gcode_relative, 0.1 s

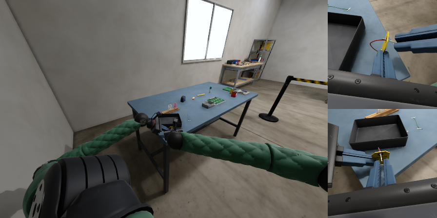R 540 473 65, 58 67 -46, 79 -59 14, 8. L 539 515 45, 73 -38 -56, -57 -80 -20, 1. Camera 118 77 549, 58 66 -48, 75 -66 0

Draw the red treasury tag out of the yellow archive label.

T1 G91 G1 X-0.5 Y-0.8 Z3.1 A-0.1 B2.1 C0.0 S9.0
T2 G91 G1 X0.0 Y0.0 Z0.0 A0.0 B0.0 C0.0 S0.3
